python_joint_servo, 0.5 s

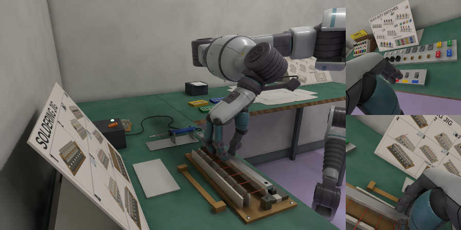R joints 110 71 -80 120 47 -89 89, 699 -401 883, 1 -1 -100, 77 -63 1, 10, tips 21 40 153, 34 70 155, 9 72 154. L joints 122 30 -75 113 58 -97 77, 718 -22 1034, 0 0 -100, -100 0 0, 119, tips 22 14 152, 30 -130 154, 6 -130 154. Torso joints 341. Camera 1232 -228 1174, -80 -50 -32, -52 85 -3
right.servo_j([1.926, 1.235, -1.403, 2.095, 0.825, -1.548, 1.549])
right.gripper.move(0.010)
right.move_thumb(0.021, 0.040, 0.153)
right.move_index(0.034, 0.070, 0.155)
right.move_middle(0.009, 0.072, 0.154)
left.servo_j([2.132, 0.522, -1.302, 1.975, 1.012, -1.702, 1.337])
left.gripper.move(0.119)
left.move_thumb(0.022, 0.014, 0.152)
left.move_index(0.030, -0.130, 0.154)
left.move_middle(0.006, -0.130, 0.154)
torso.move(0.341)

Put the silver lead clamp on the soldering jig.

right.servo_j([1.911, 1.237, -1.402, 2.125, 0.825, -1.567, 1.581])
right.gripper.move(0.000)
right.move_thumb(0.023, 0.063, 0.145)
right.move_index(0.031, 0.057, 0.150)
right.move_middle(0.008, 0.062, 0.149)
